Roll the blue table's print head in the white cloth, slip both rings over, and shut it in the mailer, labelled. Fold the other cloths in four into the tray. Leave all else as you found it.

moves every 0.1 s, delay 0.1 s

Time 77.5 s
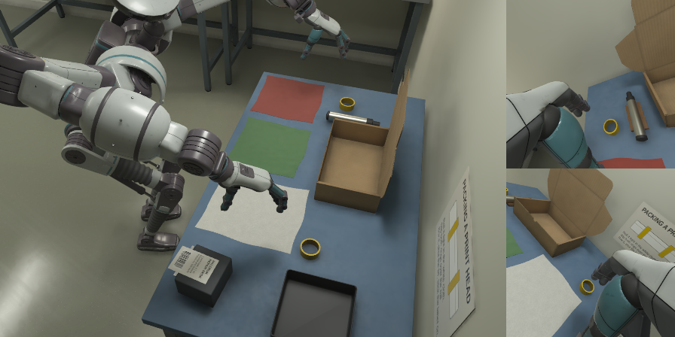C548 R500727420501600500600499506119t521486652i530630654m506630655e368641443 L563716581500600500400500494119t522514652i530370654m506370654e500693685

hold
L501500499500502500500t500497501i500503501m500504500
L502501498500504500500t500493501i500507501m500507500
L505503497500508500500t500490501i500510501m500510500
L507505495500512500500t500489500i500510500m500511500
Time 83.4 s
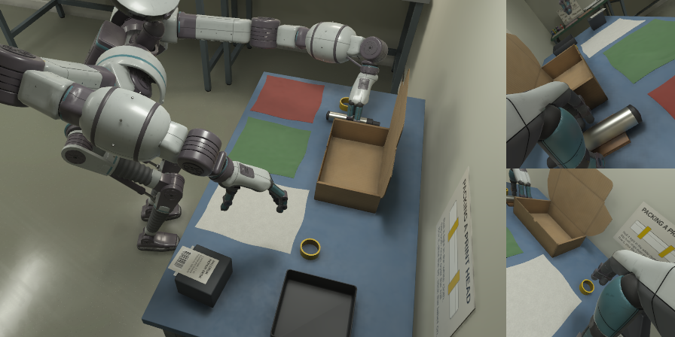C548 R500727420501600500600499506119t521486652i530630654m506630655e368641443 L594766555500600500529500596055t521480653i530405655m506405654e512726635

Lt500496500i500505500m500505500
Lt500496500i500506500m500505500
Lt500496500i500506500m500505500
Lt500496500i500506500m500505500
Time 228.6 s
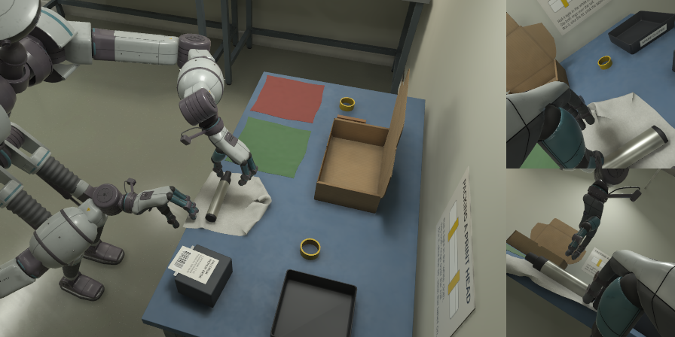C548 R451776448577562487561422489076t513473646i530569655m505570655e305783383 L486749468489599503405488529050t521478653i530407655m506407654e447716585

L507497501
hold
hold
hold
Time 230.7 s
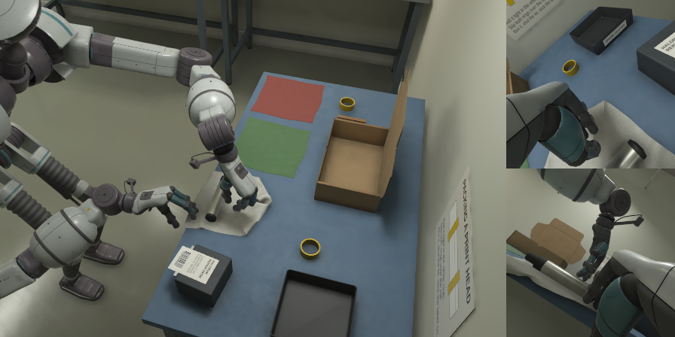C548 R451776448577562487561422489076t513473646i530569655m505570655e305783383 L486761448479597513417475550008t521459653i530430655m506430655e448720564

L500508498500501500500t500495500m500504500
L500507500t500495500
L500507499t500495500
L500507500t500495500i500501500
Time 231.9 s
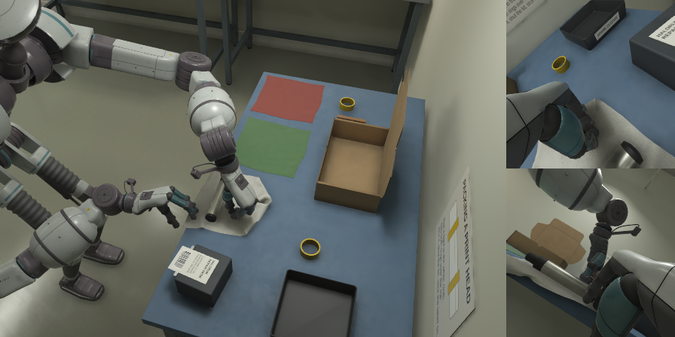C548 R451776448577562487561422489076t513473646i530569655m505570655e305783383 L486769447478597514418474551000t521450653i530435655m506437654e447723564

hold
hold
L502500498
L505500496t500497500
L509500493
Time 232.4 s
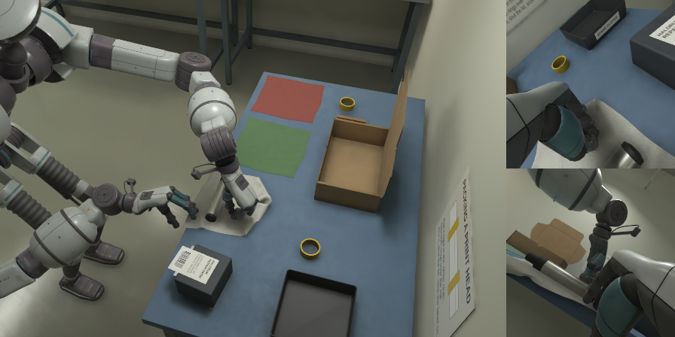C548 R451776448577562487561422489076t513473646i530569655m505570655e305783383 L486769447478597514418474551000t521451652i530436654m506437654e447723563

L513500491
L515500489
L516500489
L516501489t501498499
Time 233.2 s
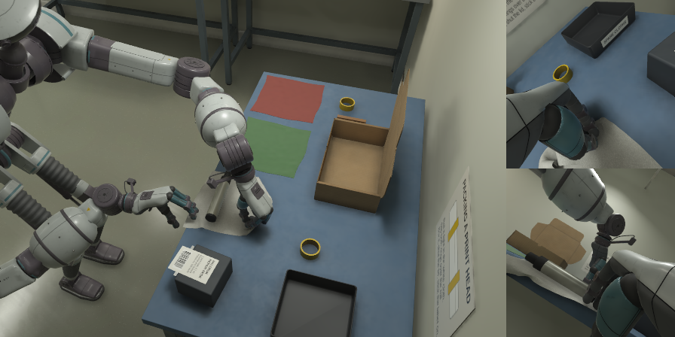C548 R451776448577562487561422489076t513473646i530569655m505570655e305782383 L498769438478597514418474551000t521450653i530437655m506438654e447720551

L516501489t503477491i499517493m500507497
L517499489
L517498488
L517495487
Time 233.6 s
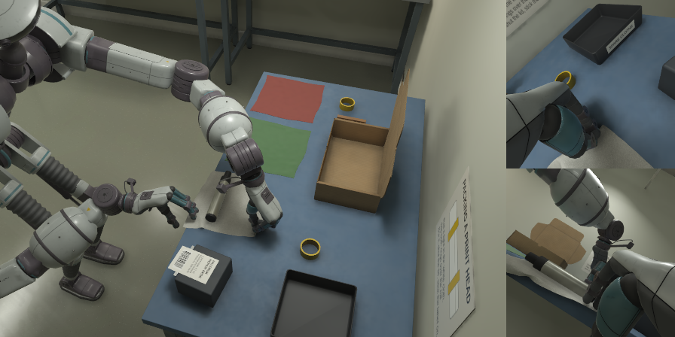C548 R451776448577562487561422489076t513473646i530569655m505570655e305782383 L505769434478597514418474551000t521448652i532439655m505441653e447719543

L517492487
L516487489499498498500
L514481492498497497500
L511476496498495495500e502486501
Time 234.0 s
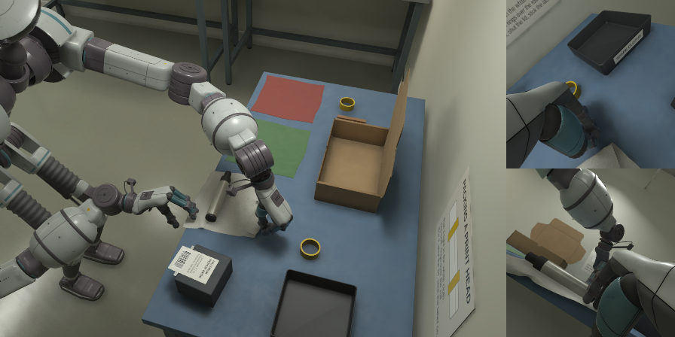C548 R451776448577562487561422489076t513473646i530569655m505570655e305782383 L511764429479597512417476550000t521448652i532439655m505441653e446715536

L508473498497495495500t501494498i497503498m501498500
L505476500497495495500t501498499i498500499m500497501
L503484501498497497500t500501500i498498500m500496501
L502492501t500500499i500501499m500499500
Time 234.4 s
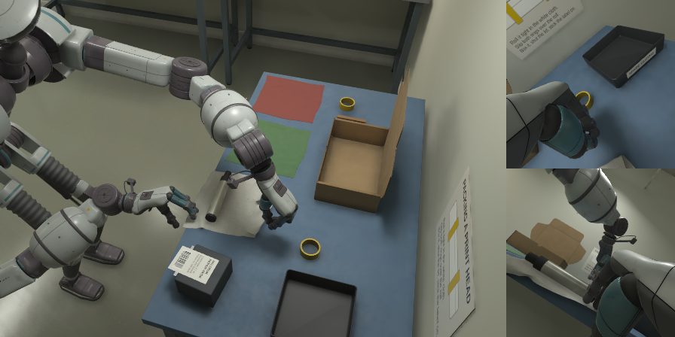C548 R451776448577562487561422489076t513473646i530569655m505570655e305782383 L514755429484598508412483545000t521449652i531435655m506438654e447711538

hold
hold
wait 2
L497502502t501498500
L493503504
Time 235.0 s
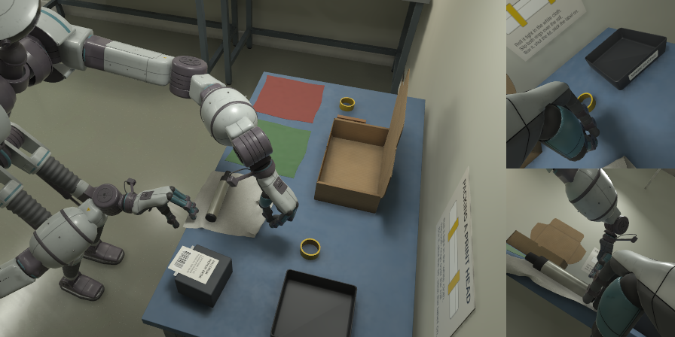C548 R451776448577562487561422489076t513473646i530569655m505570655e305782383 L514754429485599508412483545000t520450652i531436654m506437654e447710539

L487506508501500502500i499502500
L482507511502500503500
L478509514502500504500
L477510515502501504500e502506520
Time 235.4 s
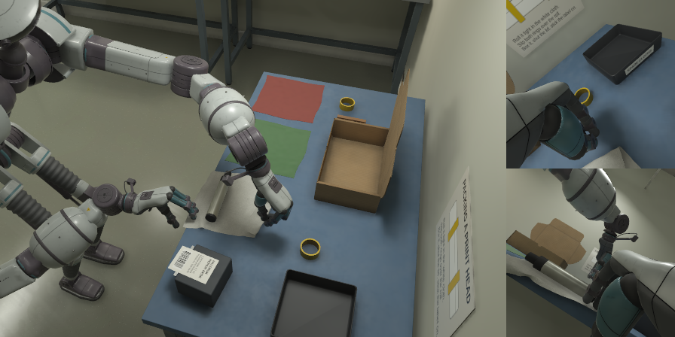C548 R451776448577562487561422489076t513473646i530569655m505570655e305782383 L508756432483598509413480545000t520450652i530435655m506437654e448714544

L476511515502501504500i500502499
L477513515502501503500
L480515512
L484516510501500502500
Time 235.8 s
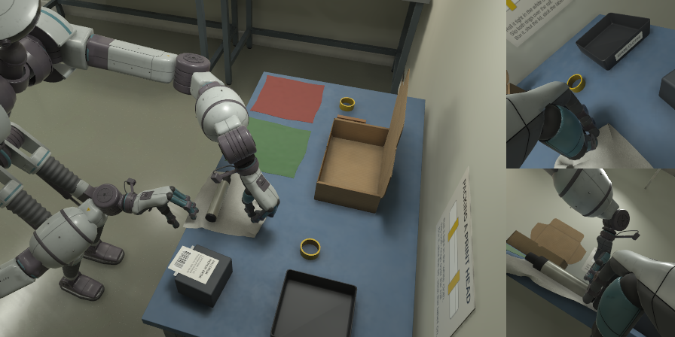C548 R451776448577562487561422489076t513473646i530569655m505570655e305782383 L499761438479597511414476545000t520450652i530436655m506437654e448717552

L489513507
L493510505500500501500
L497506502
hold
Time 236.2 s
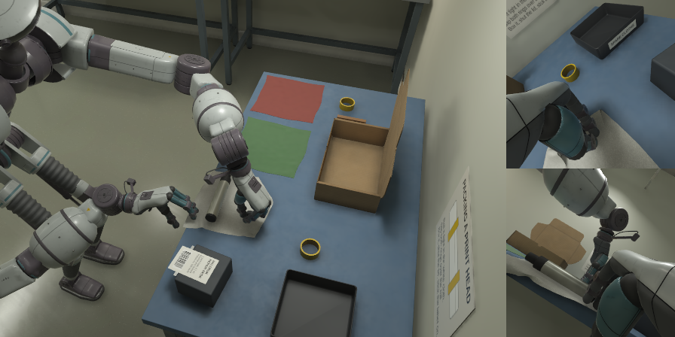C548 R451776448577562487561422489076t513473646i530569655m505570655e305782383 L495766441478597512414475545000t520450652i530436655m506437654e448720555

hold
hold
L501501500
L501502500
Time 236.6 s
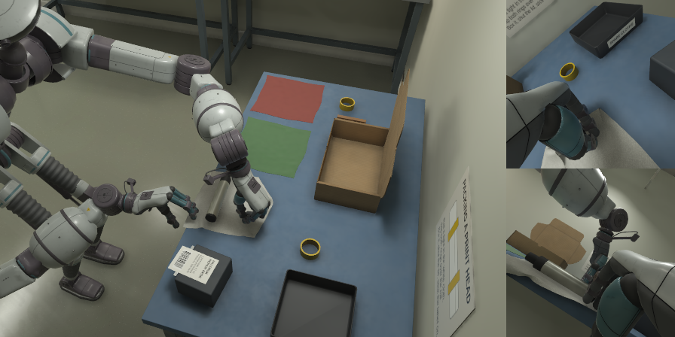C548 R451776448577562487561422489076t513473646i530569655m505570655e305782383 L495766441478597512414475545000t520450652i530436655m506437654e448720555

L500505500
L500506500
L500508500
L501507500
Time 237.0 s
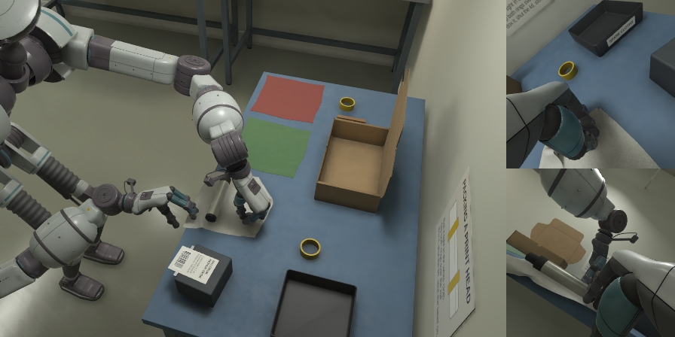C548 R451776448577562487561422489076t513473646i530569655m505570655e305782383 L495768441478597512414475545000t520450652i530436655m506437654e448721555

L500506500
L500504500
hold
Lt502490497i499510497m500505499
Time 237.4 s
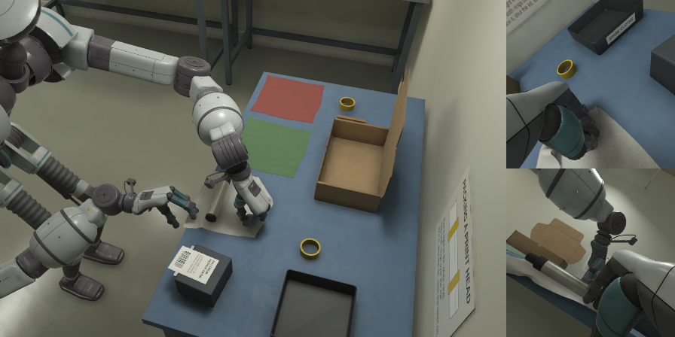C548 R451776448577562487561422489076t513473646i530569655m505570655e305782383 L495770441478597512414475545000t520450652i530436655m506437654e447722555

Lt503482494i499515495m501507498
Lt504478492i498518493m501508497
hold
hold
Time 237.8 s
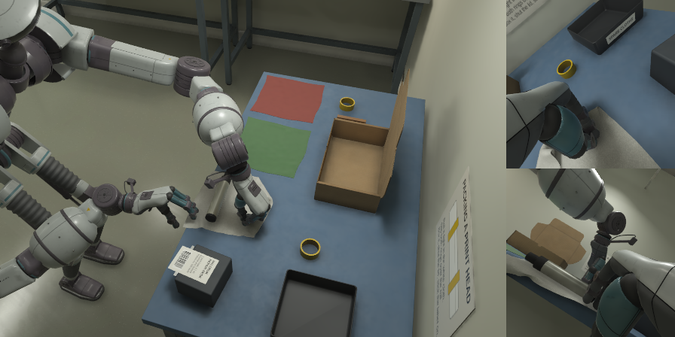C548 R451776448577562487561422489076t513473646i530569655m505570655e305782383 L495770441478597512414475545000t519449652i527437655m506440654e447722555

hold
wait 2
L503501498
L507501496
L512501493e501494490
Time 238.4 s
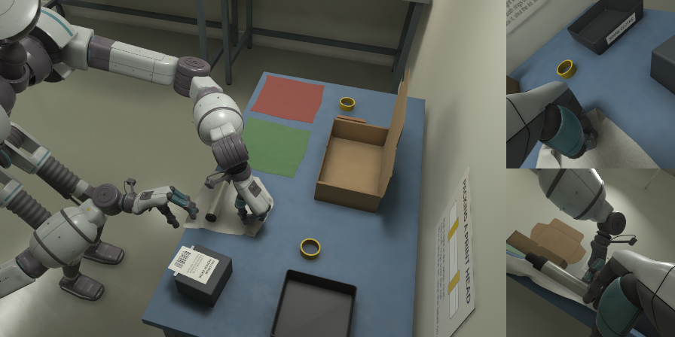C548 R451776448577562487561422489076t513473646i530569655m505570655e305782383 L496770441478597512414475545000t519449652i526437655m506440654e447722554

L515501491
L518501490
L519501489
L520501489
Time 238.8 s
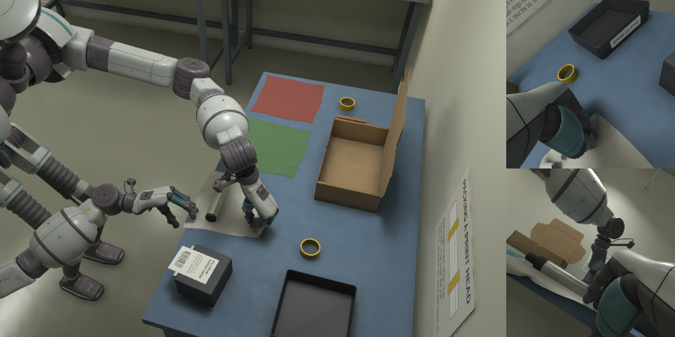C548 R451776448577562487561422489076t513473646i530569655m505570655e305783383 L502770437477597512415474545000t519449652i526437655m506440654e447720548

L520500489
L519500489
L519500488
L519499489
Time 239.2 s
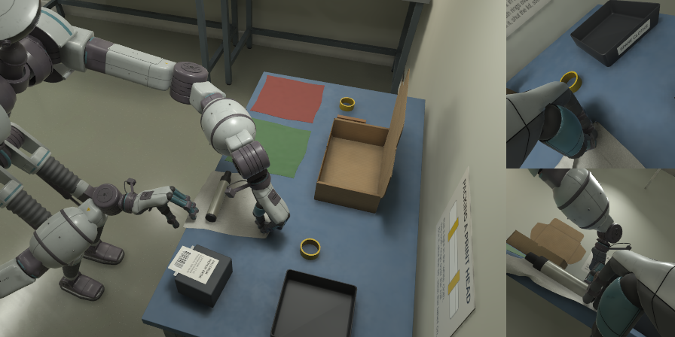C548 R451776448577562487561422489076t513473646i530569655m505570655e305783383 L510770432477597512415474545000t519449652i526437655m506440654e446718539

L519498489
L518495491
L515492492500499499500
L511488498500497499500
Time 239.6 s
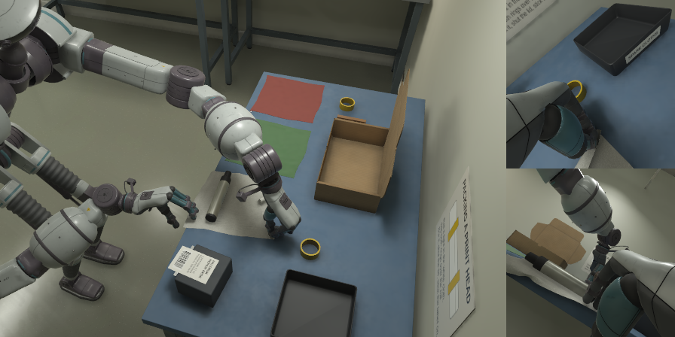C548 R451776448577562487561422489076t513473646i530569655m505570655e305783383 L517768429477597512414474545000t519449652i526437655m506440654e445715530

L507485503500495499500e502488499
L503483509500493500500e504489509
L500483512500492500500
L498485514500491500500t504491497i503505497m500499499
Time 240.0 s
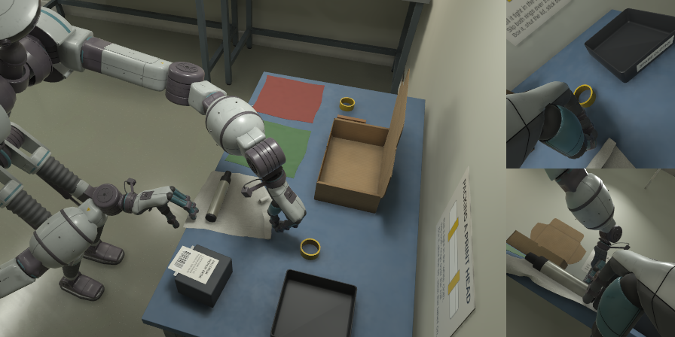C548 R451776448577562487561422489076t513473646i530570655m505570655e305783383 L519762431476597510411474537000t519449652i526437655m506440654e446711532

L497484514500491500500
L495487515500491500500t504487496i502508496m500501498
L492492516500492500500t504485495i500511496m500503498
L490496517500493500500t502493498i500506498m500501500
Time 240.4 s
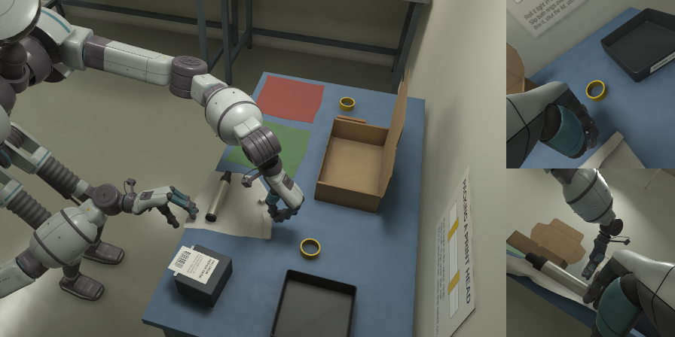C548 R451776448577562487561422489076t513473646i530570655m505570655e305782383 L516757437476597506407475526000t520447652i529435655m506438653e448710540

L489498518500493501500t501501500i501502500m500499501
L488499519501493501500
L487500518501493501500t501501500i500502499
L487500518501493501500e502502521
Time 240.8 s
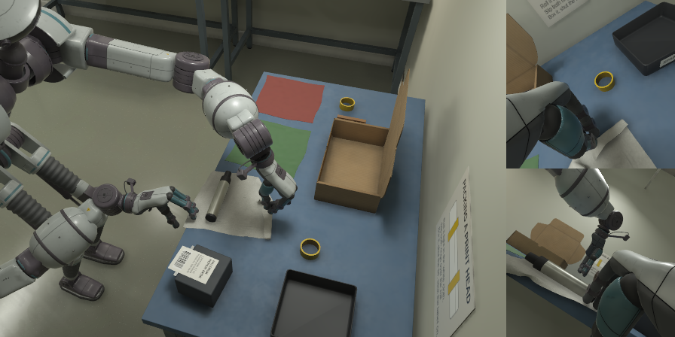C548 R451776448577562487561422489076t513473646i530570655m505570655e305782383 L512756444475597504405475517000t520449652i531436655m506437654e449712549

L488500519500493501500i500501499e502501521
L488499519500493501500
L488499519500493501500
L487499518500493500500
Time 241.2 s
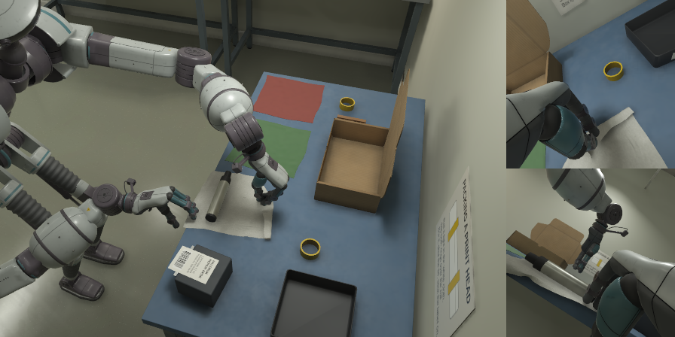C548 R451776448577562487561422489076t513473646i530569655m505570655e305782383 L506756452475597501404475507000t520449652i531435655m506437654e449714558

L488500518501493500500
L488500517501493501500
L489500516500494501500
L492499512500495501500
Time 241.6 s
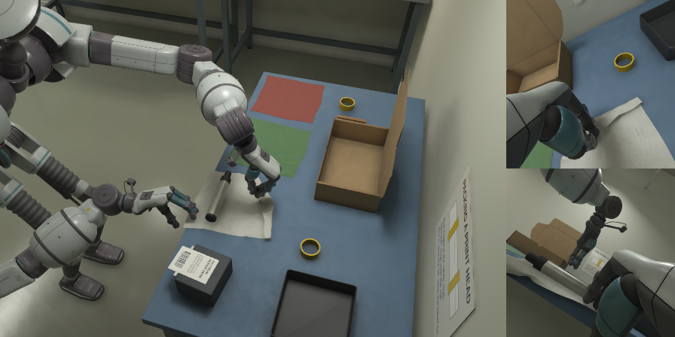C548 R451776448577562487561422489076t513473646i530569655m505570655e305782383 L502756458475597499403475498000t520449652i531435655m506437654e449716565

L495500509
L497499503
hold
L500500500500499500500
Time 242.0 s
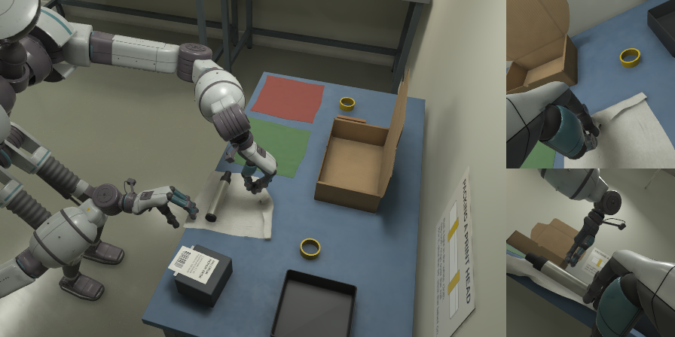C548 R451776448577562487561422489076t513473646i530569655m505570655e305782383 L500755461475597498403474495000t520449652i531435655m506437654e449716567

hold
hold
Lt501499500
L500502501
L499504503i499502500
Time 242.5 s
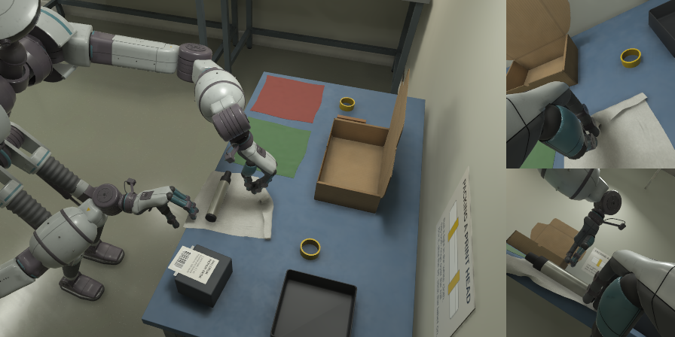C548 R451776448577562487561422489076t513473646i530569655m505570655e305782383 L500756461475597498403475495000t520449652i531435655m506437654e449716567

L497509506
L495514509e499505512
L493518512i500502499
L493518512
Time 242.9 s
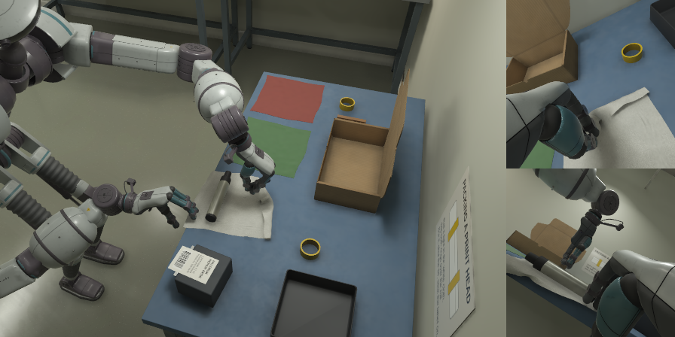C548 R451776448577562487561422489076t513473646i530570655m505570655e305783383 L498760464475597498403475494000t520449653i530435655m506437654e448718572

L494515511
L496512508
L498507504
L499504502
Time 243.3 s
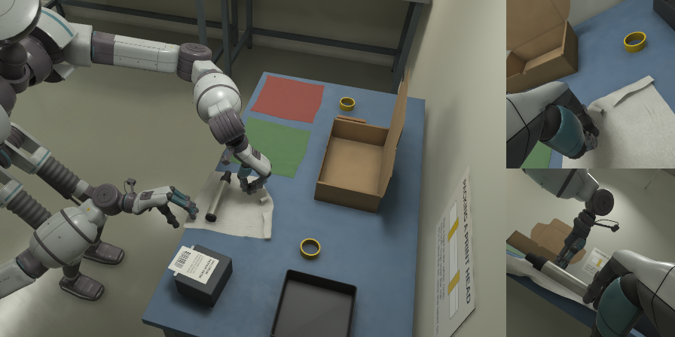C548 R451776448577562487561422489076t513473646i530570655m505570655e305783383 L496765467475597498403475495000t520449653i530435655m506437654e447722576

hold
L500500500
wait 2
L500502500
L500503500
L500506500
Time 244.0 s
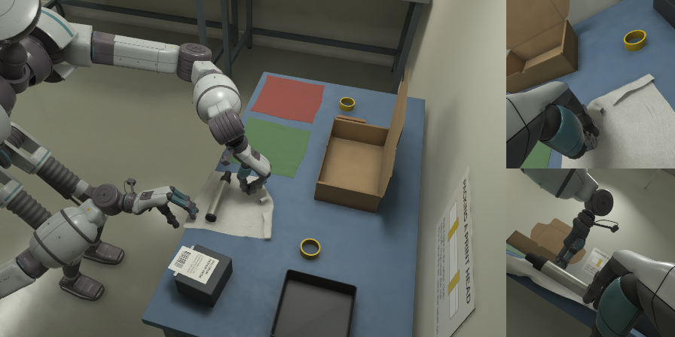C548 R451776448577562487561422489076t513473646i530570655m505570655e305783383 L496766468475597498403475494000t520449653i530435655m506437654e447722576

L500508500
L500510500
L500509500
L500507500
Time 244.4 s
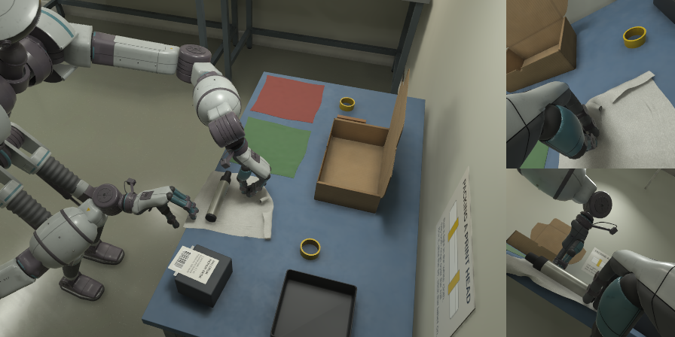C548 R451776448577562487561422489076t513473646i530570655m505570655e305783383 L496769468475597498403475494000t520449653i530435655m506437654e447724576

L500505500
Lt502495498i500507498m500504499
Lt503486495i499513496m500506498
Lt504478491i498518493m501508496
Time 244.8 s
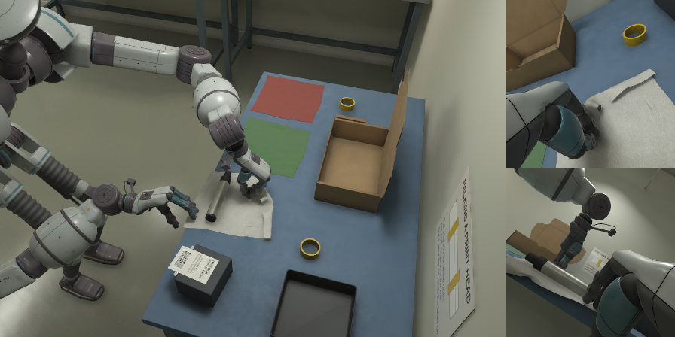C548 R451776448577562487561422489076t513473646i530570655m505570655e305783383 L496770468475597498403475494000t520449652i531437655m506438654e447724576

hold
hold
Lm500506497
hold
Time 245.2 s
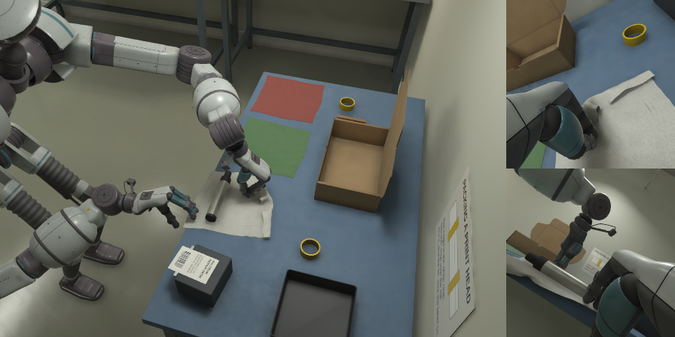C548 R451776448577562487561422489076t513473646i530570655m505570655e305783383 L496770468475597498403475495000t518449652i526438654m506439654e447724576

hold
L503502501t506478492
L507502502
L513502504
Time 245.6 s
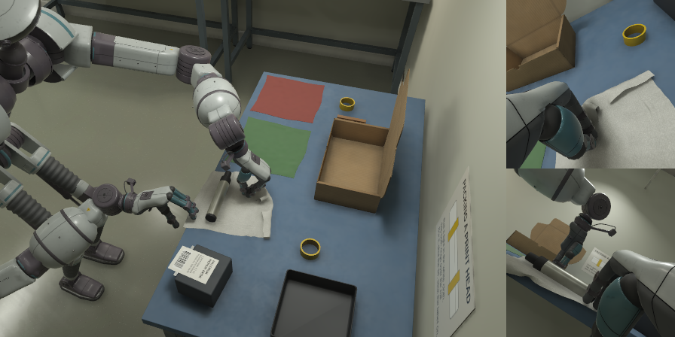C548 R451776448577562487561422489076t513473646i530570655m505570655e305783383 L497770468475597498403475495000t518449652i526438654m506440654e447724576

L517501506e501494500
L521501507
L522501507
L522502507
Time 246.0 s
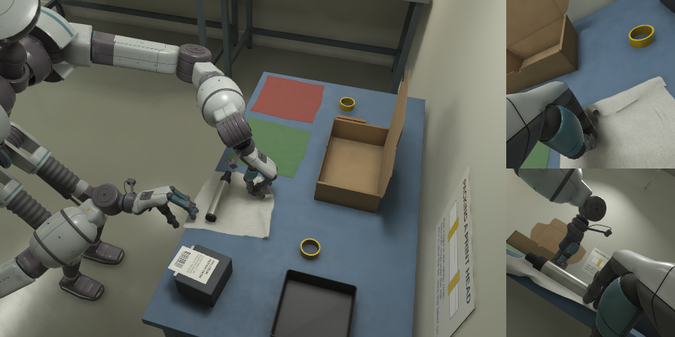C548 R451776448577562487561422489076t513473646i530569655m505570655e305782383 L503770470474597498404474495000t518449652i526438654m506440654e447722576

L522501507
L522501507
L523501506
L523501506
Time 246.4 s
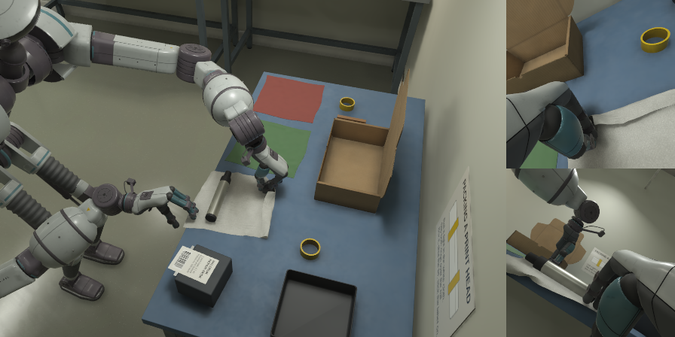C548 R451776448577562487561422489076t513473646i530569655m505570655e305782383 L512770473474597498404474495000t518449652i526438654m506440654e447721574

L522501506
L522501505
L522501505e502494495
L522500505
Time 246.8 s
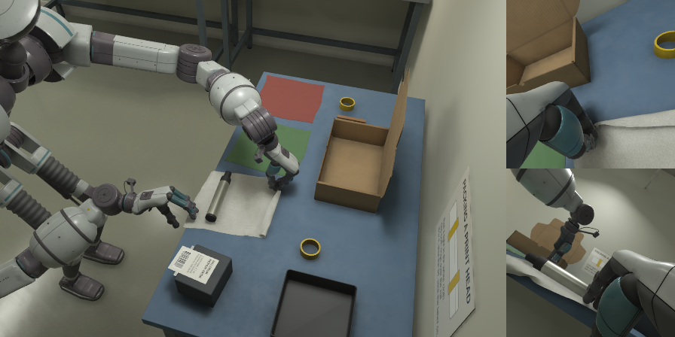C548 R451776448577562487561422489076t513473646i530569655m505570655e305782383 L521770475474597498404474495000t518449652i526438654m506440654e448720572

L522500505
L522497503
L520495501
L516490497500501499500
